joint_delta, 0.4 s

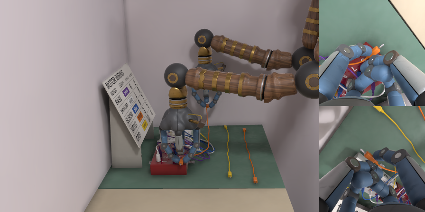R joints -5 6 16 103 -2 -109 -101, 568 -328 133, -1 0 -100, 1 100 0, 0, tips 0 17 152, 17 0 180, 0 -24 111, -11 0 177. L joints 3 16 -17 82 5 -97 -76, 647 137 67, 0 0 -100, 0 100 0, 0, tips 0 -17 152, 13 0 178, 0 24 112, -14 0 178. Torso joints 604. Base. Camera 522 1474 600, 14 -96 -25, -99 -12 -6

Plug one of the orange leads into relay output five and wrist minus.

R519585497368475555478500t500504496i496500498m500498502r505500497 L500499500502500499500501t500497496i492500496m500502501r507501496 B500500500
